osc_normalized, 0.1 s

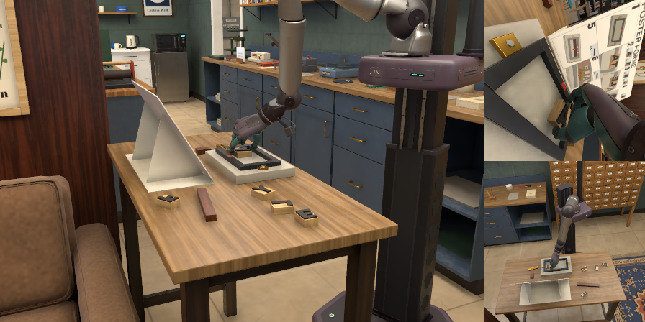R 329 -397 50, -23 -52 -82, 91 -41 0, 33, tips 15 13 125, 15 78 126, 6 44 72, -9 41 64, -21 39 58. Base. Camera 1379 609 450, -69 -66 -29, -69 72 -1

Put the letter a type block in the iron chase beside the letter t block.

[0.000, 0.006, 0.005, -0.014, -0.038, 0.000, 0.17, 0.001, -0.007, 0.000, 0.000, 0.007, 0.000, 0.000, 0.000, 0.000, 0.000, 0.000, 0.000, 0.000, 0.000, 0.000, 0.000, 0.000, 0.000]
